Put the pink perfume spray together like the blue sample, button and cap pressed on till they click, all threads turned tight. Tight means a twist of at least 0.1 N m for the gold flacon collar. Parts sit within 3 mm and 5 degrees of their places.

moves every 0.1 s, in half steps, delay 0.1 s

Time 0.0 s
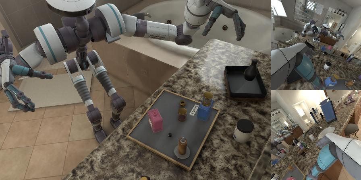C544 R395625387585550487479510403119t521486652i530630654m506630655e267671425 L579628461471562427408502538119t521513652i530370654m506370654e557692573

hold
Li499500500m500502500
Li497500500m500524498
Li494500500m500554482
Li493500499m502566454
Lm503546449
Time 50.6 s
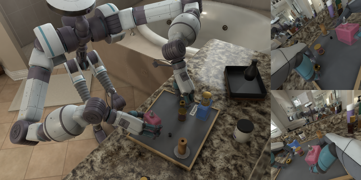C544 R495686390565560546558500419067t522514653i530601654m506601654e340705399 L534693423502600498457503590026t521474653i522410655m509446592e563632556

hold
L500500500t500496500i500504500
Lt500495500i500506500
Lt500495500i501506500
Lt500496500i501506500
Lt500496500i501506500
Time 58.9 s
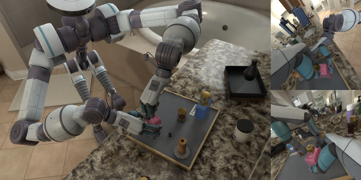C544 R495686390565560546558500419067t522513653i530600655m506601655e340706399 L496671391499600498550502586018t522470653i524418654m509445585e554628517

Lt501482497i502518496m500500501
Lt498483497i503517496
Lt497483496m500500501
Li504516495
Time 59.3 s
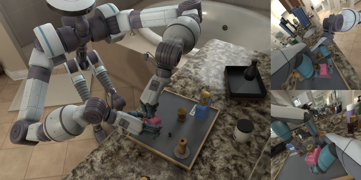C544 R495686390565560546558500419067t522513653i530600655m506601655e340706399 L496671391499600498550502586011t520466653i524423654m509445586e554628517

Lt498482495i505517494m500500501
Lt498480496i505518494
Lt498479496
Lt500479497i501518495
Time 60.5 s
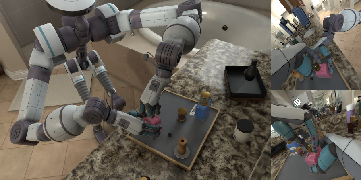C544 R495686390565560546558500419067t522513653i530600655m506601655e340706399 L496671391499600498550502586006t504462653i540426654m509445587e554628517

Lt516507500i485494500
Lt511500499i491501499m500500501
Lt505490498i497510498
Lt503483497i501517496
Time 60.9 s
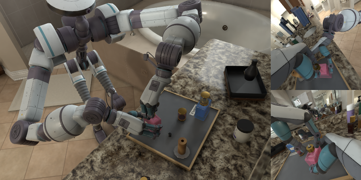C544 R495686390565560546558500419067t522513653i530600655m506601655e340706399 L496671391499600498550502586015t521468652i524420654m509445588e554628517

Lt499483497i502517496
Lt498483496
Lt498483496i504517495
Lt498482496i505517495
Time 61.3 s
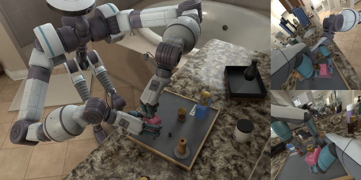C544 R495686390565560546558500419067t522514653i530600655m506601655e340706399 L496671391499600498550502586011t519466653i524423654m509445588e554628517

Lt498481496i505517494
Lt498480496i504518494
Lt500479496i503518494
Lt502479497i501518495
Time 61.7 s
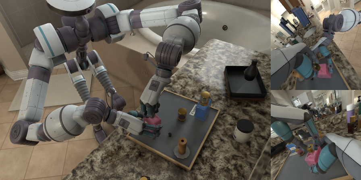C544 R495686390565560546558500418067t522514653i530600655m506601655e340706399 L496671391499600498550502586007t510463652i533426654m509445588e554628517

Lt505480498i499518495
Lt498497500i503502500
Lt497500500i504499500
Lt496502500i504497500
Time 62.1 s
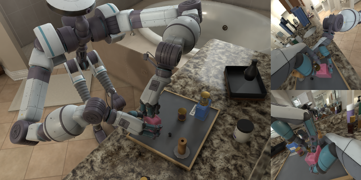C544 R495686390565560546558500418067t522514653i530600655m506601655e340705399 L496671391499600498550502586000t505458653i540430654m509445588e554628517

L501502498t499503500i501496500
L500502500t506507500i495493500
Lt513510500i487491500
Lt516509500i484492500
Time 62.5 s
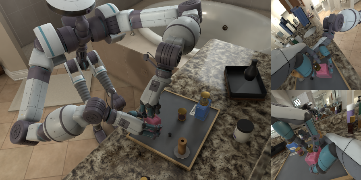C544 R495686390565560546558500419067t522513653i530600655m506601655e340706399 L496671391499600498550502586008t506463653i538424654m509445588e554628517

Lt512503500i488498500
Lt507494499i495507499
Lt504485497i500515497
Lt503482496i502517495
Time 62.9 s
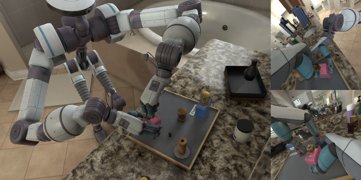C544 R495686390565560546558500419067t522513653i530600655m506601655e340706399 L496671391499600498550502586013t521467653i524421654m509445588e554628517

Lt499483496i503517495
Lt498483496
Lt498482496i504517495
Lt498481496i504517494
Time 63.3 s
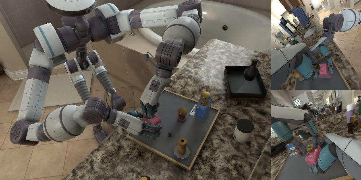C544 R495686390565560546558500419067t522513653i530600655m506601655e340706399 L496671391499600498550502586011t518466653i525423654m509445588e554628517

Lt499480496i505518494
Lt500480497i503518495
Lt502480497i502518495
Lt504480497i500518495
